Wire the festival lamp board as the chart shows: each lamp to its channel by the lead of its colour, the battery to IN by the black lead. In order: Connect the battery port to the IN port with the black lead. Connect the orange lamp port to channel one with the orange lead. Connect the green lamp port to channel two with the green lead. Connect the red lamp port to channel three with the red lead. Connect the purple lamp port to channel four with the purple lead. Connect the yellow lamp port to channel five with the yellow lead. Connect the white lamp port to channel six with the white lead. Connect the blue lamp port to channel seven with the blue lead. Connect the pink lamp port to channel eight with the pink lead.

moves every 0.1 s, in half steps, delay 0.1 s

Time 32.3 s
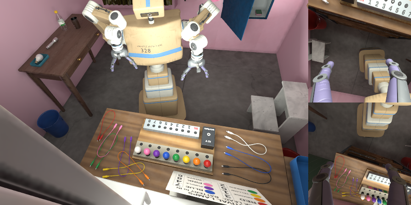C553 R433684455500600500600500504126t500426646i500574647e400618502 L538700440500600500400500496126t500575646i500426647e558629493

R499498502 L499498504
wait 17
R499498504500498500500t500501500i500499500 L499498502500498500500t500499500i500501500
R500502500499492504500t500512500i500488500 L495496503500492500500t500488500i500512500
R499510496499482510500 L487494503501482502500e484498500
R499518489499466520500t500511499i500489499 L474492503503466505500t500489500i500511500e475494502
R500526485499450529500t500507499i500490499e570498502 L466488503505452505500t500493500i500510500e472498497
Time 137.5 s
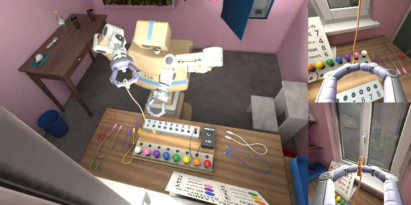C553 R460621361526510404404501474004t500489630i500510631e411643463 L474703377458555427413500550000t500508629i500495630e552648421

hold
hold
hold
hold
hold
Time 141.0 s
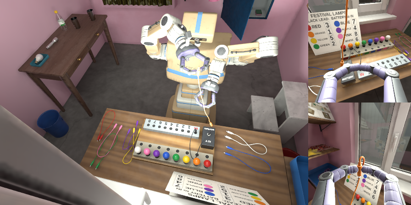C553 R526621369527510404404501473004t500489630i500510631e477643472 L541703386459555427413500549000t500508629i500495630e618648431

hold
hold
hold
hold
hold
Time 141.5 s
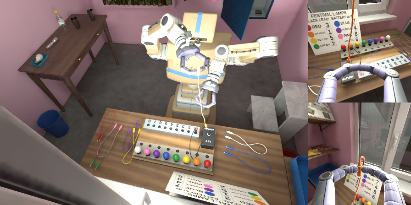C553 R526621369527510404404501473004t500489630i500510631e477643472 L540703386459555427413500549000t500508629i500495630e618648431

hold
hold
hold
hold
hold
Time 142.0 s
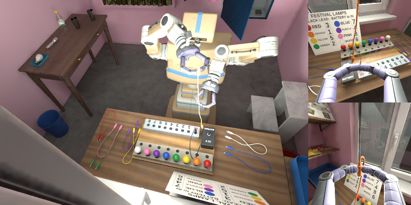C553 R526621369527510404404501473004t500489630i500510631e477643472 L540703386459555427413500549000t500508629i500495630e618648431

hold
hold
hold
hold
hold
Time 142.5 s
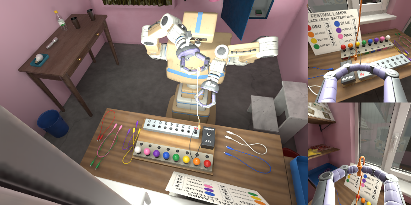C553 R526621369527510404404501473004t500489630i500510631e477643472 L540703386459555427413500549000t500508629i500495630e618648431

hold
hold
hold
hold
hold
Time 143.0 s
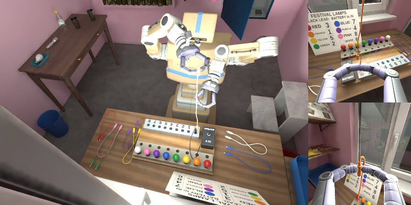C553 R526621369527510404404501473004t500489630i500510631e477643472 L540703386459555427413500549000t500508629i500495630e618648431

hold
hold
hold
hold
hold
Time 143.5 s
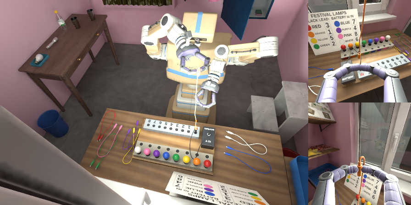C553 R526621369527510404404501473004t500489630i500510631e477643472 L540703386459555427413500549000t500508629i500495630e618648431

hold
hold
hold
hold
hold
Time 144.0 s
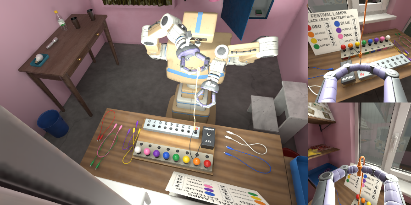C553 R526621369527510404404501473004t500489630i500510631e477643472 L540703386459555427413500549000t500508629i500495630e618648431

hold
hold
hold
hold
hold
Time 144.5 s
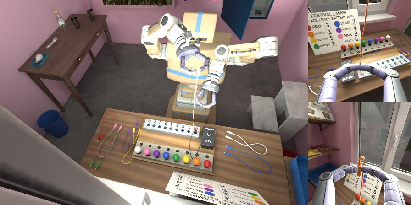C553 R526621369527510404404501473004t500489630i500510631e477643472 L540703386459555427413500549000t500508629i500495630e618648431

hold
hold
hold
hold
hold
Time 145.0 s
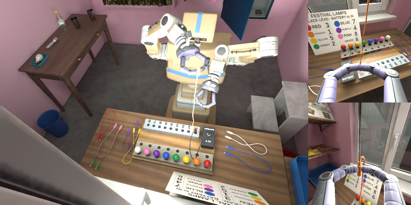C553 R526621369527510404404501473004t500489630i500510631e477643472 L540703386459555427413500549000t500508629i500495630e618648431

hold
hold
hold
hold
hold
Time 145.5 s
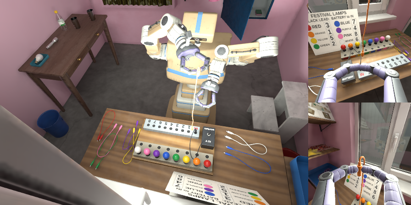C553 R526621369527510404404501473004t500489630i500510631e477643472 L540703386459555427413500549000t500508629i500495630e618648431

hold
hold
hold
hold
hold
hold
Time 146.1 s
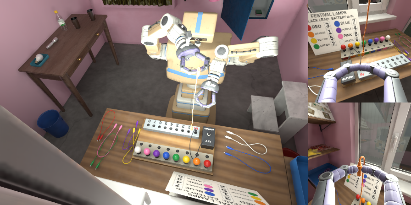C553 R526621369527510404404501473004t500489630i500510631e477643472 L540703386459555427413500549000t500508629i500495630e618648431

L494506490497506505500t500499500i500501499
L486518476491514512500t500505500i500494500
L474542458477522523500t500512501i500485501
L465558453467524531500t500515502i500483501
L469560463462518527500t500511501
